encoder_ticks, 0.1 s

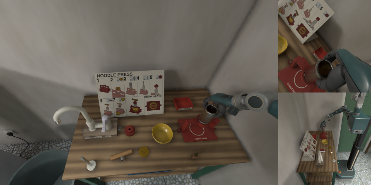R joints 44 92 -66 105 93 -32 -11, 456 -399 1006, -1 1 -100, 93 36 0, 47, tips 15 15 124, 24 79 125, 6 76 125, -10 40 60, -21 39 55. Torso joints 824. Base. Camera 131 -12 1543, 66 -4 -75, -7 -100 0
2550,3090,1291,3247,3103,1688,1923,47,15,15,124,24,79,125,6,76,125,-10,40,60,-21,39,55,824,0,0,2048

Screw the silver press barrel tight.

2549,3091,1290,3249,3101,1690,1924,32,17,41,118,23,64,123,6,63,121,-10,40,58,-21,41,52,824,0,0,2048
